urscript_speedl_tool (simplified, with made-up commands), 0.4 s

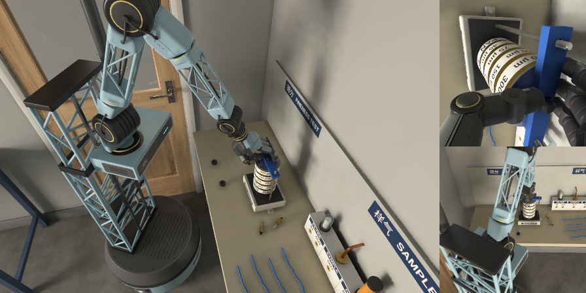R 145 873 772, 44 90 8, 88 -44 20, 19, tips 0 22 148, 30 65 179, 0 65 179, -30 64 180. Base. Camera 1093, -1 71 70, 100 2 0

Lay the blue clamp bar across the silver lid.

speedl(in_tool([0.000, 0.000, 0.000, 0.00, 0.00, 0.00]), a=5)
rq_move(179)
set_thumb([0.000, -0.056, 0.054])
set_index([0.000, 0.059, -0.005])
set_middle([0.000, 0.063, -0.006])
set_ring([0.000, 0.068, -0.006])
set_base([0.000, 0.000, 0.000])
